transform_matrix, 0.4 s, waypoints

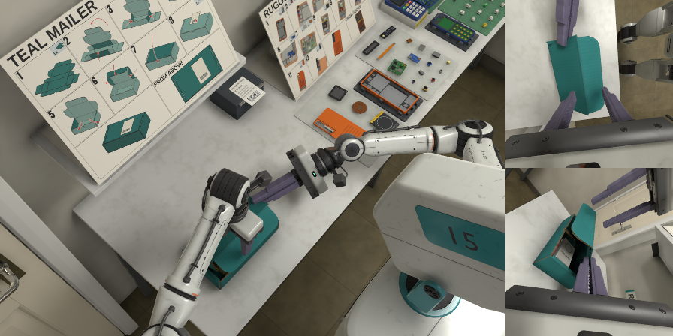R 481 -36 928, 35 89 -30, 62 2 79, 3. L 438 91 983, -1 1 -100, -100 -3 1, 60. Base. Camera 124 371 2100, 32 -35 -88, -74 -68 0
right matrix: -0.706 0.616 0.350 0.481 0.460 0.022 0.888 -0.036 0.539 0.787 -0.299 0.928; gripper: 0.003
left matrix: 0.028 -1.000 -0.010 0.438 -1.000 -0.028 0.005 0.091 -0.006 0.010 -1.000 0.983; gripper: 0.060
base: 0.000 0.000 0.000

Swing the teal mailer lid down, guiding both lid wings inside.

right matrix: -0.704 0.617 0.352 0.481 0.458 0.016 0.889 -0.037 0.543 0.787 -0.293 0.927; gripper: 0.000
left matrix: 0.025 -1.000 -0.008 0.439 -1.000 -0.025 -0.001 0.090 0.000 0.008 -1.000 0.982
